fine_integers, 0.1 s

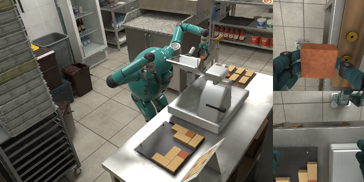R 271 -359 262, 0 0 -100, 0 100 0, 126, tips 0 -75 146, 12 74 147, -12 74 147. L 253 431 131, 0 -10 -99, 100 -2 0, 49, tips 0 33 145, 12 -33 147, -12 -33 146. Base. Camera 1175 -1434 1190, -58 59 -56, 76 64 -12
27095,-35862,26154,-31,-31412,-18,12610,0,-7491,14558,1151,7366,14673,-1152,7365,14673,25321,43096,13065,21904,21446,-1059,4880,0,3302,14508,1151,-3290,14650,-1152,-3285,14636,0,0,0

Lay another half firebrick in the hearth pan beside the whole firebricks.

27099,-35867,26157,-29,-31413,-18,12610,0,-7487,14559,1152,7360,14675,-1151,7360,14675,25345,43092,13113,21907,21451,-1059,3429,0,700,13706,1151,-1184,14148,-1152,-1100,14130,-103,-377,10
